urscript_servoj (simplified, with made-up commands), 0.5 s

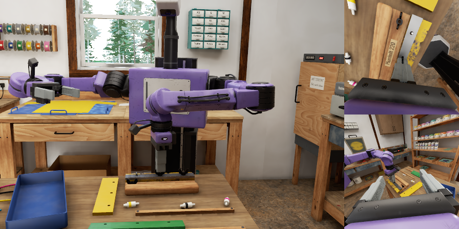R joints 136 93 49 110 154 64 -101, 479 -267 275, 32 95 -7, 95 -31 5, 94. L joints 93 28 86 98 58 106 -29, 479 53 53, 1 0 -100, -91 -42 -1, 3. Torso joints 650. Camera 1383 242 413, -97 -17 -20, -17 98 2
right: servoj([2.3707, 1.6215, 0.8573, 1.9165, 2.6808, 1.1165, -1.7574])
right: rq_move(0)
left: servoj([1.6153, 0.4912, 1.5071, 1.7191, 1.0138, 1.8477, -0.5007])
left: rq_move(246)
set_torso([0.650])

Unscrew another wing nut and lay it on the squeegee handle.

right: servoj([2.3734, 1.6178, 0.8555, 1.9141, 2.6829, 1.1161, -1.7563])
left: servoj([1.5499, 0.4976, 1.5788, 1.7231, 0.9335, 1.9129, 0.2004])
left: rq_move(255)
